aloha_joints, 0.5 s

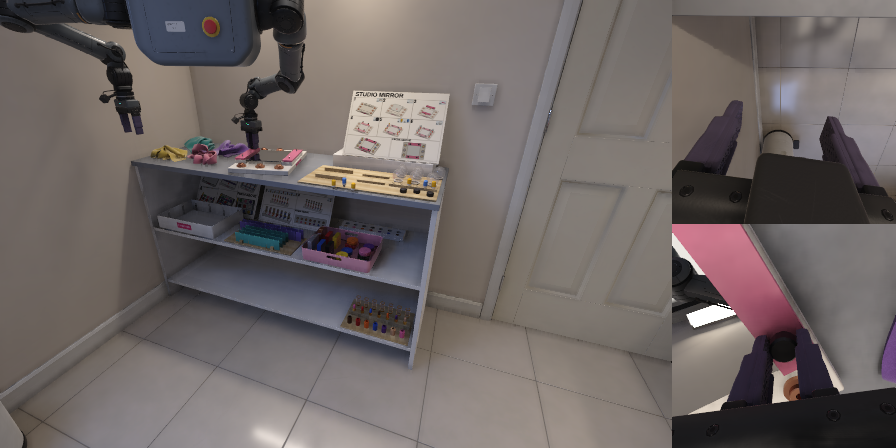R joints 52 -1 -61 49 -81 -46 155, 505 2 885, 0 0 -100, 49 87 0, 25. L joints 88 89 -112 121 -69 -12 87, 301 450 991, 0 0 -100, -53 -85 0, 76. Torso joints 712. Base. Camera -1108 -375 1239, 90 -2 -44, -2 -100 1
[1.536, 1.558, -1.955, 2.106, -1.204, -0.211, 1.518, 0.81, 0.912, -0.009, -1.064, 0.861, -1.422, -0.797, 2.714, 0.26, 0.712, 0.000, 0.000, 0.000]

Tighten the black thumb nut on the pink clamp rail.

[1.536, 1.557, -1.955, 2.106, -1.205, -0.211, 1.518, 0.81, 0.930, -0.005, -1.105, 0.864, -1.415, -0.759, 2.528, 0.42, 0.712, 0.000, 0.000, 0.000]
